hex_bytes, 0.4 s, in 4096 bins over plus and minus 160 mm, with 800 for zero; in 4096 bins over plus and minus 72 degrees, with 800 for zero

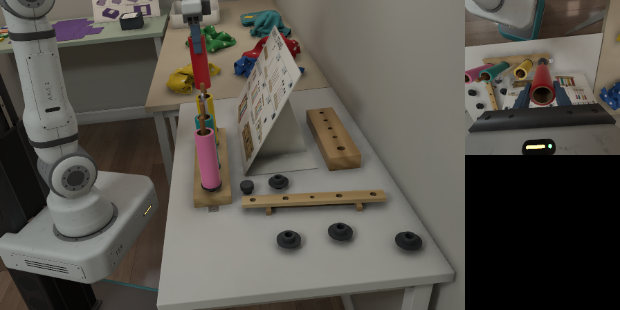R -122 329 1089, 0 100 0, -5 0 100, 44. Camera 623, -5 53 85, 100 9 0

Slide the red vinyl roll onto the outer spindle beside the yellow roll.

7FF80AC13800800800A5E
